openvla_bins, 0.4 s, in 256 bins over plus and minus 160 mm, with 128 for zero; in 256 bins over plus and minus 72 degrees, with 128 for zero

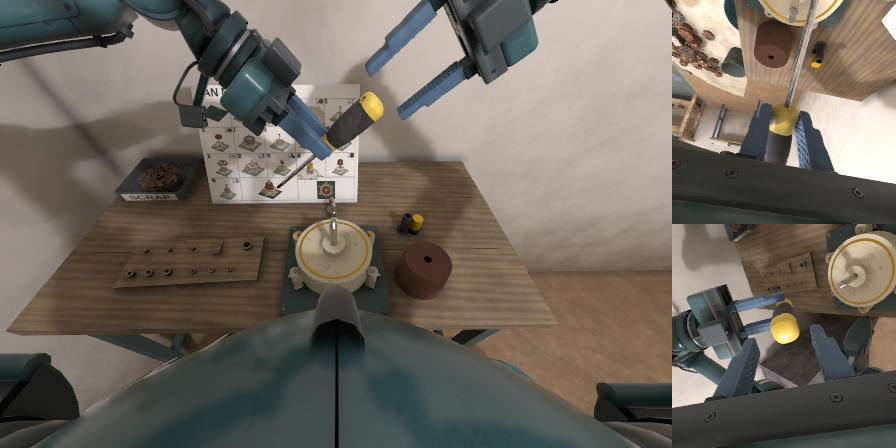R 65 -156 269, -73 43 54, 69 48 54, 54. L -20 -113 326, 67 48 57, 1 -77 64, 26. Base. Head 0 50. Camera 493, 0 -64 -77

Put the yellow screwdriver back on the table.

128 128 128 128 128 128 125 128 128 128 128 128 128 0 129 126 127 128 128
